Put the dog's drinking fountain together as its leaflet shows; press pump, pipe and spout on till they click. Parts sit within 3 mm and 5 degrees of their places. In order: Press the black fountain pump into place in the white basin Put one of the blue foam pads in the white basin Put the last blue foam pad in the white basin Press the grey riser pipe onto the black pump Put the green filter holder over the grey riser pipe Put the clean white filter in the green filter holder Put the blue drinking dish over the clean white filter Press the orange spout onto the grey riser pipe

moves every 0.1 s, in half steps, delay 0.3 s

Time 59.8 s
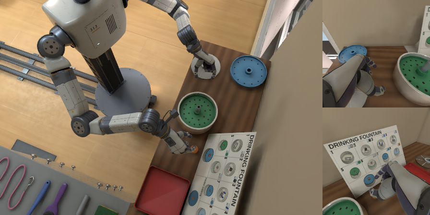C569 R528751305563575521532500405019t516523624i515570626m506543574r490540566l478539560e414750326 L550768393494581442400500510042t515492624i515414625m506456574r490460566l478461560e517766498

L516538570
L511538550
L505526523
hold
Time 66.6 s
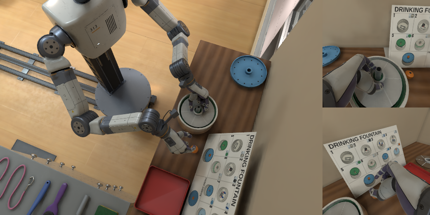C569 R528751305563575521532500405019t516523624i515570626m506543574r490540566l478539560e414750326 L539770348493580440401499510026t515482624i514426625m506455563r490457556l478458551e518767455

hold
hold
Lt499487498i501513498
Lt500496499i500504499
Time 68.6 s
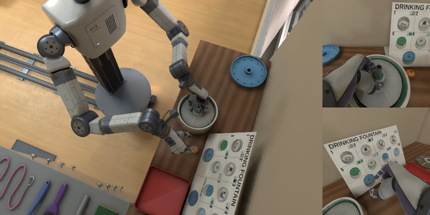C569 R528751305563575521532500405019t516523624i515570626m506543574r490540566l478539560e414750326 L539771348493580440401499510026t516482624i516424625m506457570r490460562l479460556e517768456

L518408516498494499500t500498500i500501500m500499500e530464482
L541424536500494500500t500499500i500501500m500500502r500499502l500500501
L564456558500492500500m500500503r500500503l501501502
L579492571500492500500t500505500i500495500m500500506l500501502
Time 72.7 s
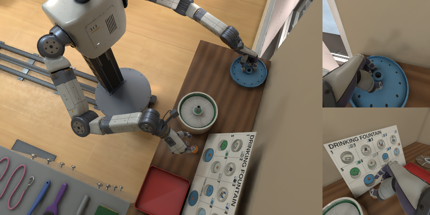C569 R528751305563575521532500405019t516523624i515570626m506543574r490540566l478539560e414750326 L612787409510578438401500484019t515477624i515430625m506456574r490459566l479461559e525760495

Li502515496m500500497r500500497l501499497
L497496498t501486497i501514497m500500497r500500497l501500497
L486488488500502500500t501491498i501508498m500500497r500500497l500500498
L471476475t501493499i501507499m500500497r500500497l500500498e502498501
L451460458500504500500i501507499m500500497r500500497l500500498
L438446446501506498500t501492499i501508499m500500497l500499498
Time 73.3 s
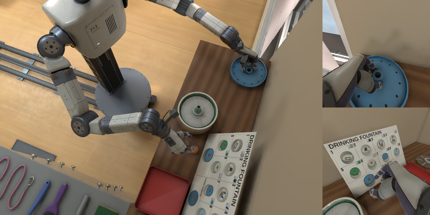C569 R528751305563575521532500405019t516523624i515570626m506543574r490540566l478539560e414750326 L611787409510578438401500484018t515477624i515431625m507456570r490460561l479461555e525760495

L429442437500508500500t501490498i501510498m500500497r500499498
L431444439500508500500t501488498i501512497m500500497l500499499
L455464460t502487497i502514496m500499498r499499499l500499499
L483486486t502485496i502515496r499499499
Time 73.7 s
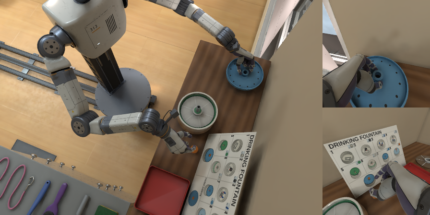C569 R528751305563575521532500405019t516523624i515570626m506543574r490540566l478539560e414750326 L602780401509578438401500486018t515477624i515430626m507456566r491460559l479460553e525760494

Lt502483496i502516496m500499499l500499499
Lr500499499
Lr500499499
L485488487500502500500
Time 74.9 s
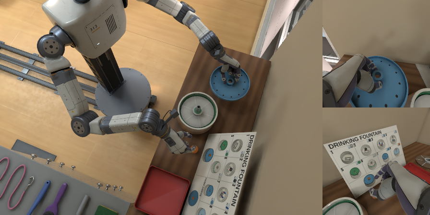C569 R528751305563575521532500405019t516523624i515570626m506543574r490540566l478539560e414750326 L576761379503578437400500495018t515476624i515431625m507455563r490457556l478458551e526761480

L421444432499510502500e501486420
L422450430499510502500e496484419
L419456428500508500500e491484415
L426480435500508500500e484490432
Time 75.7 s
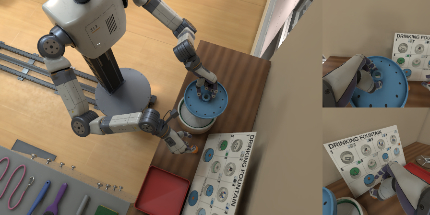C569 R528751305563575521532500405019t516523624i515570626m506543574r490540566l478539560e414750326 L543742351496577437400500507018t515476624i515431625m507455563r490457556l478458551e525757449

hold
hold
hold
L500502500498500499500
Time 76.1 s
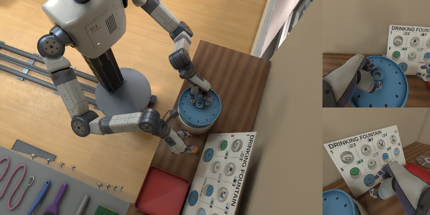C569 R528751305563575521532500405019t516523624i515570626m506543574r490540566l478539560e414750326 L539751348494577437400500510018t515476624i515431625m507455563r490457556l478458551e521761449

L500506500
L497510500498500499500
L498514499
L500522500
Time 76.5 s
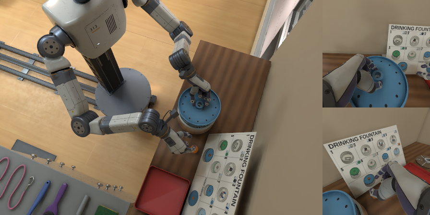C569 R528751305563575521532500405019t516523624i515570626m506543574r490540566l478539560e414750326 L539751347494577436401500510018t515476624i515431625m507455563r490457556l478458551e521762450

L502530501
L502538501
L499544502e492514519
L499536502e494510515
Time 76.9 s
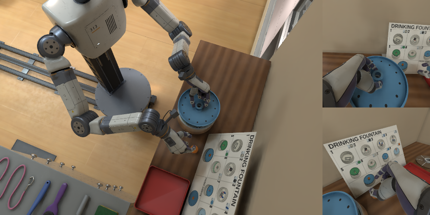C569 R528751305563575521532500405019t516523624i515570626m506543574r490540566l478539560e414750326 L539754347494577436401501510018t515476624i515431625m507455563r490457556l478458551e520763451

L500526500e496508509
L500516500e497506505
L500514500e497504505
hold
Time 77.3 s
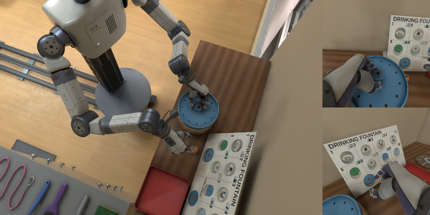C569 R528751305563575521532500405019t516523624i515570626m506543574r490540566l478539560e414750326 L539762348494577436401501510018t515476624i515431625m507455563r490457556l478458551e519766455

hold
hold
Rt500490500i500510500 Lt501492498i501508498
Lt499500500i500501500
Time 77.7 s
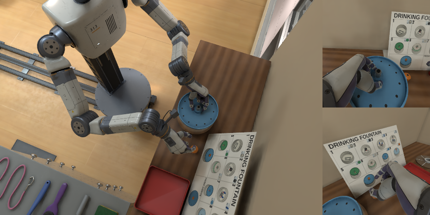C569 R528751305563575521532500405019t516523624i515570626m506543574r490540566l478539560e414750326 L539765347494577436401501510018t515476624i515431625m507455563r490457556l478458551e518767456

Lt500502500i500498500
Ri500503500 Lt500504500i500496500
Lt500508500i500492500m500501503r500501502l500501501
Lm500501507r500501504l501503503
L500502500t500504500m500502507l501502505
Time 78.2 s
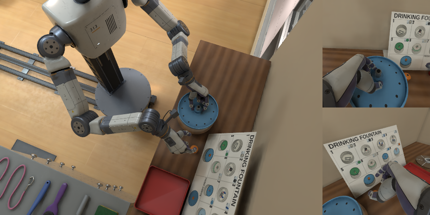C569 R528751305563575521532500405032t515514624i515580626m506543574r490540566l478539560e414750326 L539765348494577436401501510020t515478624i515429626m507455563r490457556l478458551e518767456

Lm500500506r500501506l500501503
Lm500500505l500500502
Lr500501505l500500502
R503510500500502500500 L502488504500498500500r500500502
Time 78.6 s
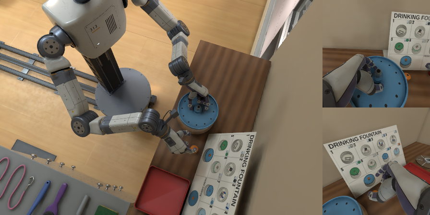C569 R528751305563575521532500405034t516513624i515581626m506543574r490540566l478539560e414750326 L539765347494577436401501510031t515485624i515422625m507457569r490459560l479461554e518767456

R507530500500504500500 L507468515r500500502l501500502
R513554499500508500500 L518454537497498500500
R516574499500512503500 L533454568m500500501l500500502
R520584499500514503500 L545458588499498502500e531486571
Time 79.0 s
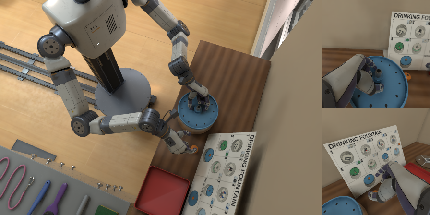C569 R528751305563575521531500405034t516513624i515581626m506543574r490540566l478539560e414750326 L539765348494577436400501510031t515485624i515422625m507457574r490460565l478461557e518767455

R520590499498514503500 L550462599499496502500e530482585
R516584499498514503500 L551468600497496500500e524482591
R510570500499512502500 L548472598
R506548499 L543482587497498500500
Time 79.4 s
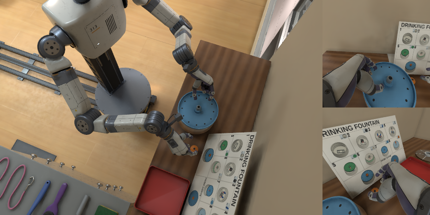C569 R532768304564576516523501403034t516513624i515581626m506543574r490540566l478539560e416757333 L546754362495576435400500508031t515485624i515422625m507457574r490460566l478461559e524763468

R503522500500504500500 L535498569
L522510542
L509506519
hold
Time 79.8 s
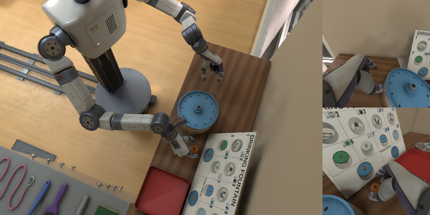C569 R534780304564576511517500401034t516513624i515581626m506543574r490540566l478539560e418760336 L555749380496574433400500506031t515485624i515422625m507457575r490460566l478461559e526761482

hold
hold
R500522500e496502499
R500544500e495506504
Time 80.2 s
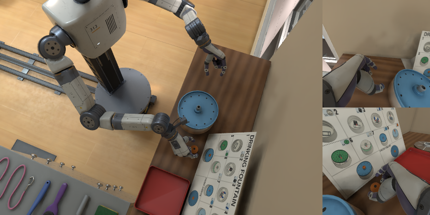C569 R534781304564576510516500401034t516513624i515581626m506543574r490540566l478539560e418760337 L558751385496574433400500506031t515485624i515422625m507457575r490460566l478461559e526761489

R498550499
R500538500
R500522500
hold
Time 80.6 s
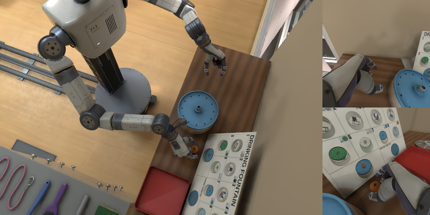C569 R534785304564577510516500401034t516513624i515581626m506543574r490540566l478539560e417761337 L558751385496574433400500506031t515485624i515422625m507457575r490460566l478461559e526761489

hold
hold
Rt500513500i500488500
hold
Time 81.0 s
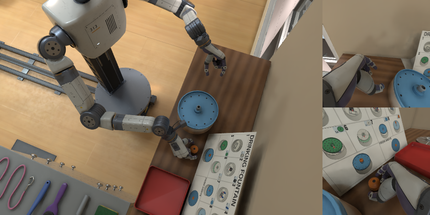C569 R534790304564576510516500401034t516513624i515581626m506543574r490540566l478539560e417762338 L558751385496574433400500506031t515485624i515422625m507457575r490460566l478461559e526761489

Rt500512500i500488500
Rt500504499i501495499l500500499
Rt500510497i501487496m500500498r500500497l500500497
Rt501518495i502481494m500500497l501500497
Rt501520495i502482495m500500497r500500497
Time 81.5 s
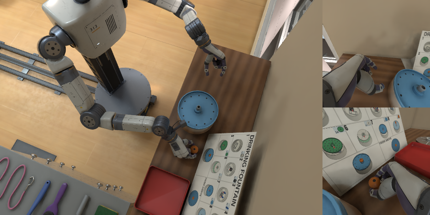C569 R534790304564576510516500401019t516523625i515572626m506543574r490540566l478539560e417762338 L558751385496574433400500506031t515485624i515422625m507457575r490460566l478461559e526761489

Rt502521495i503482495m500500497r500500497l501501498
R500490500m500500497l501501498
R500472500m500500497r500500497l500500498
R500448500m500500497r500500497l500500498
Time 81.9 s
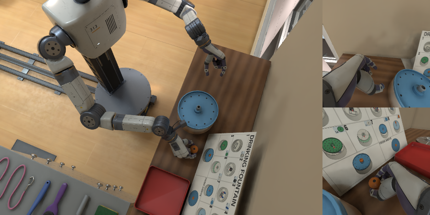C569 R534790304564576510516500401018t515523624i515569625m506543571r490540563l479539557e417762338 L558751385496574433400500506031t515485624i515422625m507457575r490460566l478461559e526761489

R500426500
R500432500m500500497r500501497l500501498
R500462500
hold
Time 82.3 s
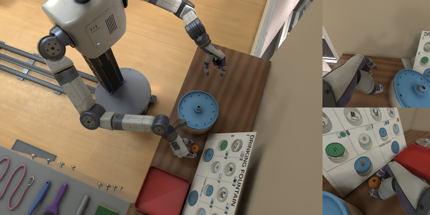C569 R534785304564576510516500401018t515524624i516569625m506544567r490540560l479540554e417761337 L558751385496574433400500506031t515485624i515422625m507457575r490460566l478461559e526761489

Rm500501498r500501499l500501498
hold
R499494502
R499460504r499501499e504484488
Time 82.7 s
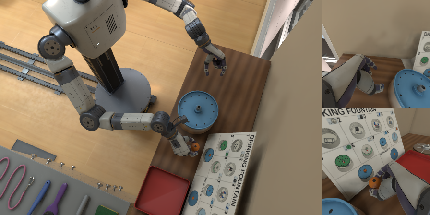C569 R534776304564576510516500401018t515524624i516569625m506544564r490541557l478541552e418759336 L558751385496574433400500506031t515485624i515422625m507457575r490460566l478461559e526761489

R502422511e511472481
R503408537
R505416565
R510440590
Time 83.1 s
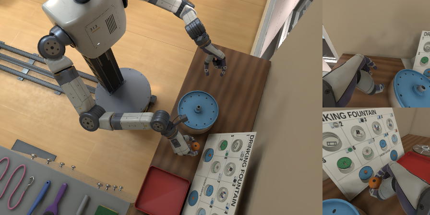C569 R534770304564576510516500401018t515524624i516569625m506545563r490542556l478542551e419758335 L558751385496574433400500506031t515485624i515422625m507457575r490460566l478461559e526761489

R510460603
R511474613500498500500e534504529
R510482610e532504530
R509488597
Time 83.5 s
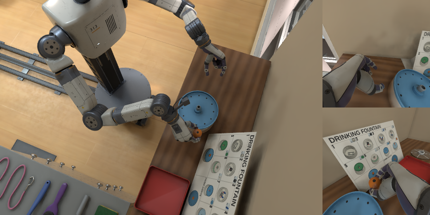C569 R535755319564576510516500401018t515524624i516569625m506545563r490542556l478542551e424754335 L558751385496574433400500506031t515485624i515422625m507457575r490460566l478461559e526761489

R507496581
R506508558
R502516536
R500514517
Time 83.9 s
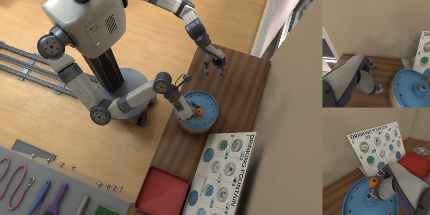C569 R537752342564576511517500401018t515524624i516569625m506545563r490542556l478542551e432756343 L558751385496574433400500506031t515485624i515422625m507457575r490460566l478461559e526761489

L500500500
hold
hold
R503502500502500501500
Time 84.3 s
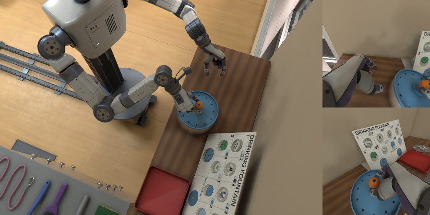C569 R538754347564576511517500401018t515524624i516569625m506545563r490542556l478542551e433758345 L558751385496574433400500506031t515485624i515422625m507457575r490460566l478461559e526761489

R504504498503500502500
R503508500
R501510498
R500512500
R500510500
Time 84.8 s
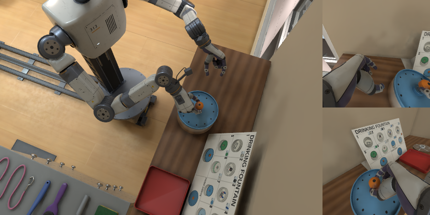C569 R538755347563577512517502401018t515524624i516569625m506545563r490542556l478542551e433758345 L558751385496574433400500506031t515485624i515422625m507457575r490460566l478461559e526761489

hold
hold
R500502500
Rt503520494r500501500
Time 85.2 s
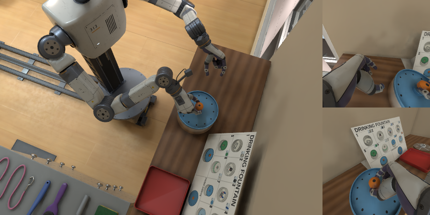C569 R538757347563577512517502401018t515524624i516569625m506545563r490542556l478542551e432759346 L558751385496574433400500506031t515485624i515422625m507457575r490460566l478461559e526761489

hold
R500504500
R500510500
R500514500
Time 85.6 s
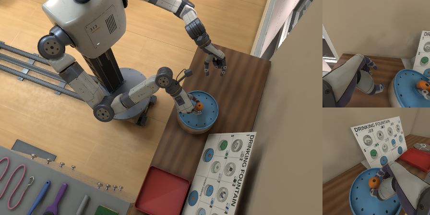C569 R538757347563577512517502401018t516524624i516569625m506545563r490543556l478542551e432759346 L558751385496574433400500506031t515485624i515422625m507457575r490460566l478461559e526761489

R500512500
R500510500
hold
hold
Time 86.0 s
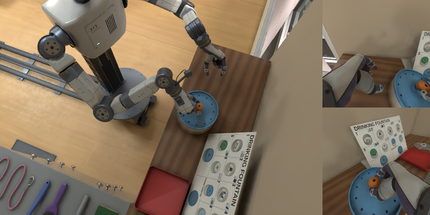C569 R538759347563577512517501401018t517524624i516569625m506545563r490543556l478542551e432759346 L558751385496574433400500506031t515485624i515422625m507457575r490460566l478461559e526761489

hold
R503504500
R503500500
R503498500e505492493
R501496498
R501496498
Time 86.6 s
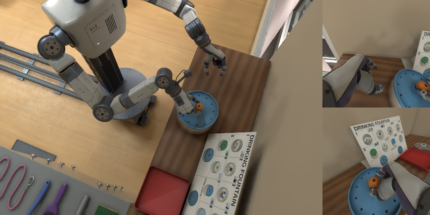C569 R538759347563577512517501401018t517524624i516569625m506545563r490543556l478542551e431760346 L558751385496574433400500506031t515485624i515422625m507457575r490460566l478461559e526761489

hold
hold
R500500500t501510498i501491498
R500502500t501500500i501500500
Rt500498500i500502500
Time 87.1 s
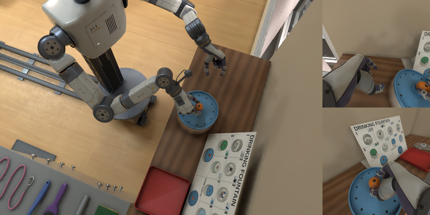C569 R538758347563577512517502401018t516524624i516569625m506545563r490543556l478542551e432759345 L558751385496574433400500506031t515485624i515422625m507457575r490460566l478461559e526761489

R496500499t500496500i500504500
R475482497t500490500i500510500m500499503r500499502l500499501
R449460493t499485500i499515500m500500506r500500504l501498505
R427440490t499489500i499511500m500500506r500499505l500499504e468492465
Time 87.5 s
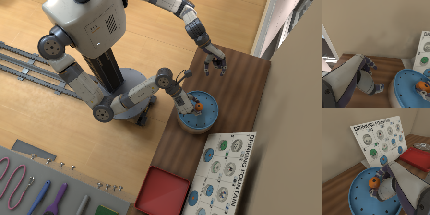C569 R538758347563577512517501401022t516521624i516571625m506545563r490543556l478542551e432759345 L558751385496574433400500506031t515485624i515422625m507457575r490460566l478461559e526761489

R414436486m500500506r500497505l501498504e462474443
R408434484m500499505r500498504l501499504e458470441
R412442486m500500504r500498503l501499504e461480455
R425460491r500500502e465492473
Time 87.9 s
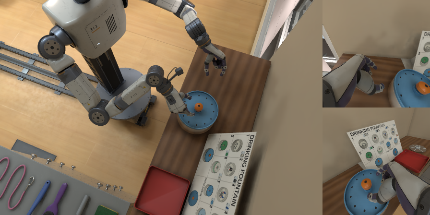C569 R527749345563577512516501401042t515508624i515585625m506544569r490542560l478540555e427759342 L558751385496574433400500506031t515485624i515422625m507457575r490460566l478461559e526761489

R441482493r500500502
R466496496m500500501
Rl500500501
R501500498499500502500r500500501
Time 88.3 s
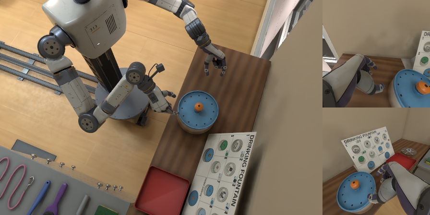C569 R510739343563577512517501401043t515507624i515586625m506544573r490540564l479539559e419755332 L558751385496574433400500506031t515485624i515422625m507457575r490460566l478461559e526761489

R503500500
hold
hold
hold
